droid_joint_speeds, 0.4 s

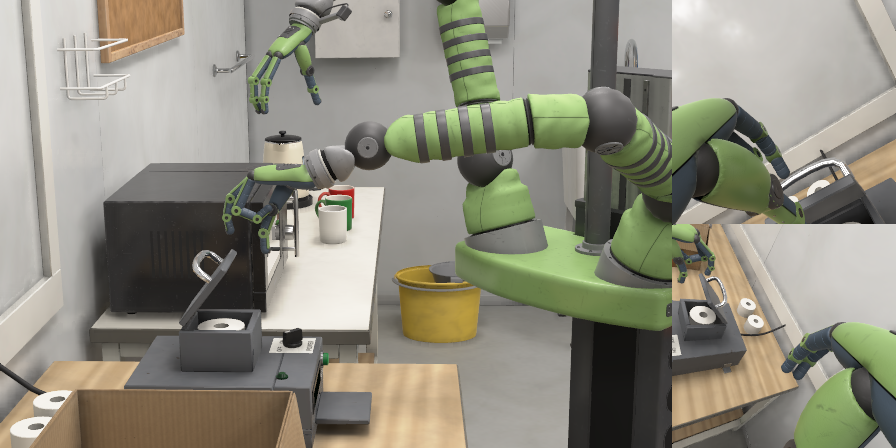R joints 6 -10 7 105 -21 49 3, 514 -347 489, 0 0 -100, 100 0 0, 118, tips 15 -28 141, 23 110 144, 6 110 144. L joints 7 57 47 72 -61 17 5, 825 -76 326, 33 -31 -89, -63 62 -46, 31, tips 17 -8 146, 16 -73 143, 7 -33 80. Torso joints 519. Camera 1889 1363 780, -64 -73 -24, -75 66 -2

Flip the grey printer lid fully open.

[0.00, 0.00, 0.00, 0.00, 0.00, 0.00, 0.00, 0.00, 0.000, 0.000, 0.000, 0.000, 0.000, 0.000, 0.000, 0.000, 0.000, -0.36, -0.08, -0.94, 0.23, 0.23, -1.03, 0.18, 0.74, 0.000, 0.000, 0.000, 0.000, 0.000, 0.000, 0.000, 0.000, 0.000, 0.000]
